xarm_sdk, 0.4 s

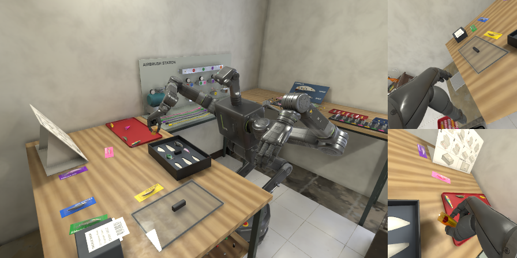R 546 -197 100, 0 -1 -100, 84 -54 1, 11, tips 15 28 124, 15 65 126, 7 44 64, -10 40 58, -21 40 52. L 351 491 217, 0 0 -100, -98 -17 0, 96, tips 15 12 123, 21 -106 124, 4 -106 125, -13 -107 122, -28 -104 102. Base. Camera 911 929 625, -45 -79 -41, -87 49 0
right.set_servo_cartesian([545.7, -197.1, 100.0, 179.6, 0.3, 57.6])
right.set_gripper_position(96)
right.move_thumb(15.2, 28.5, 124.5)
right.move_index(15.1, 65.0, 125.7)
right.move_middle(6.8, 43.6, 64.5)
right.move_ring(-9.7, 40.3, 57.9)
right.move_little(-21.4, 40.5, 51.7)
left.set_servo_cartesian([351.4, 491.4, 217.4, -180.0, -0.2, -80.0])
left.set_gripper_position(850)
left.move_thumb(15.1, 12.0, 123.1)
left.move_index(21.1, -105.7, 124.2)
left.move_middle(4.0, -106.2, 125.3)
left.move_ring(-12.5, -106.9, 121.5)
left.move_little(-28.1, -104.4, 102.2)
base.move(0.0, 0.0, 0.0)

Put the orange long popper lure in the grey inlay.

right.set_servo_cartesian([521.0, -108.0, 96.9, 179.6, 0.2, 83.7])
right.set_gripper_position(0)
right.move_thumb(16.1, 37.7, 122.4)
right.move_index(16.3, 56.0, 123.6)
right.move_middle(6.9, 44.6, 62.4)
right.move_ring(-9.7, 41.3, 56.9)
right.move_little(-21.1, 40.6, 51.4)
left.set_servo_cartesian([351.1, 491.1, 217.6, -180.0, -0.1, -80.0])
